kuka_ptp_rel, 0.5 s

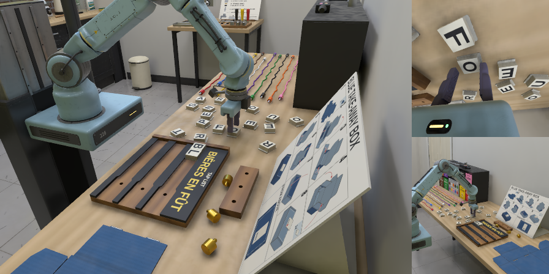R joints -23 50 -22 92 11 50 -18, 619 96 33, 0 0 -100, 8 100 0, 42. Torso joints 512. Base. Camera 868 -736 473, -34 80 -49, 93 38 -4

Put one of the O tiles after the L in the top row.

PTP_REL {A1 0.26, A2 1.04, A3 0.40, A4 -0.22, A5 0.60, A6 -0.97, A7 0.10}
